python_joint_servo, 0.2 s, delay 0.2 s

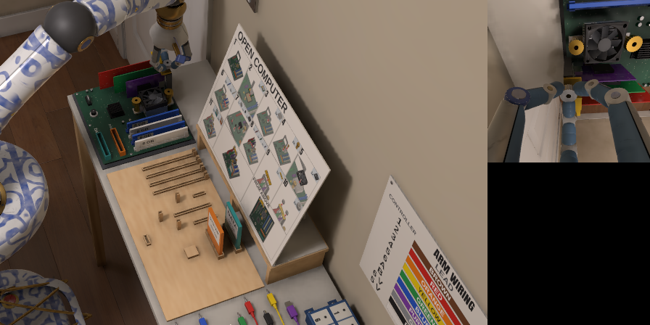R joints -9 50 25 69 -15 62 -115, 596 243 116, -1 10 -100, -84 54 6, 16, tips 0 -16 145, 13 8 145, -14 9 145. Torso joints 523. Base. Camera 121 -1083 1516, 29 55 -78, 91 -40 6
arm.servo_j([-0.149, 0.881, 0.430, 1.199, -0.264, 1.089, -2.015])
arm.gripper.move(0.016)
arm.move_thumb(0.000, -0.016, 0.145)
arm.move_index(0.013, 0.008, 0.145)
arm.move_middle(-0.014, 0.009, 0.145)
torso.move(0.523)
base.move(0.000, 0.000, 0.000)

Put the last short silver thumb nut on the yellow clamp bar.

arm.servo_j([-0.154, 0.890, 0.425, 1.200, -0.271, 1.081, -2.012])
arm.gripper.move(0.010)
arm.move_thumb(0.000, -0.017, 0.145)
arm.move_index(0.014, 0.008, 0.145)
arm.move_middle(-0.015, 0.009, 0.145)
